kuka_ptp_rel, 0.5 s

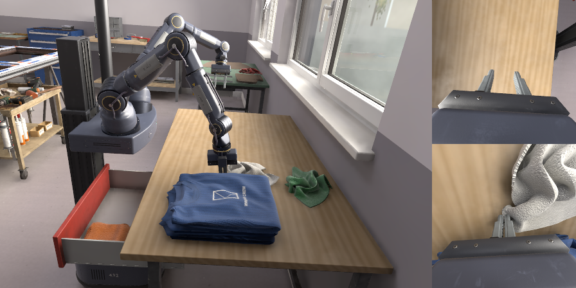R joints -3 50 -31 95 14 27 -118, 506 -334 815, 12 0 -99, 99 -2 12, 3. L joints 23 32 -4 72 6 79 -119, 494 377 1016, -1 -42 -91, -100 2 0, 44. Torso joints 541. Base. Camera 425 -1348 1421, 4 91 -41, 100 -1 7

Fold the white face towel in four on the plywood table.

R: PTP_REL {A1 -3.43, A2 -3.19, A3 -2.81, A4 0.61, A5 -0.04, A6 3.49, A7 0.52}
R: GRIP(1.4)
L: PTP_REL {A1 0.03, A2 -0.05, A3 0.00, A4 0.08, A5 0.01, A6 -0.04, A7 -0.05}
